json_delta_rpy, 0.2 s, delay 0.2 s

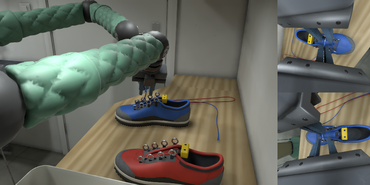R 760 191 135, -17 44 -88, 98 18 -10, 25. L 752 226 141, 35 -20 -92, -94 -3 -35, 4. Base. Camera 863 -610 467, -15 91 -38, 99 15 -1

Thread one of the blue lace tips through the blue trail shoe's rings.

{"right": {"position": {"x": 0.6, "y": -19.0, "z": -2.7}, "rotation": {"roll": 0.8, "pitch": -2.4, "yaw": -1.4}, "grip": 0.33}, "left": {"position": {"x": 1.8, "y": 1.7, "z": -5.1}, "rotation": {"roll": 2.6, "pitch": 0.2, "yaw": 0.7}, "grip": 0.00}}
